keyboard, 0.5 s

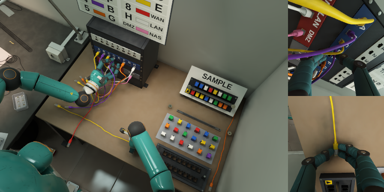R -1 1155 288, -1 100 -1, 43 1 90, 8, tips 0 -13 144, 12 13 145, -12 12 145. L -122 968 648, 52 -4 85, -51 -82 27, 11, tips 0 5 144, 12 -13 142, -12 -33 146. Base. Camera 1171, 3 90 43, 100 -3 0

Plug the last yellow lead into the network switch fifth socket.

R> x8 L> w7 x11
